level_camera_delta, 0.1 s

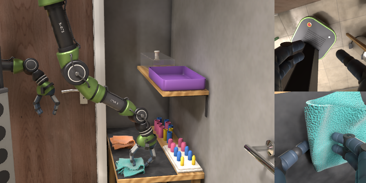R 16 713 1498, -25 97 -2, -96 -25 -8, 37, tips 0 -27 145, 12 27 146, -12 27 146. L -446 526 1688, 0 100 0, 98 0 -18, 56, tips 0 37 145, 12 -36 147, -12 -36 146. Base. Camera 1480, 0 24 97, 100 0 0

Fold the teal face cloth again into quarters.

R497501500499500503496t500501501i500498501m500498501 Li500499500m500500500
